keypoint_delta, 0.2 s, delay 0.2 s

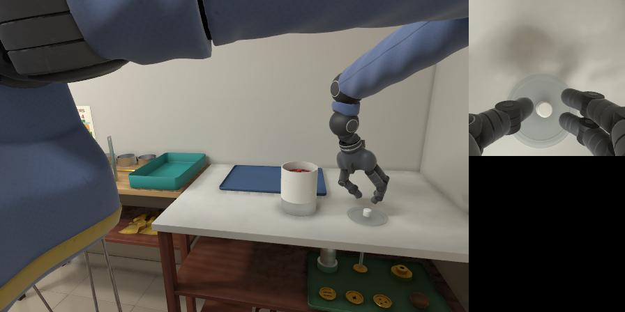R 402 378 809, 40 90 18, 71 -18 -69, 30, tips 0 -27 176, 15 26 178, -15 26 178. Base. Camera 461, -1 28 96, 100 4 0

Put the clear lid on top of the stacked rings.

R508519495507498501504498498t500500500i500500500m500500500 B500500500
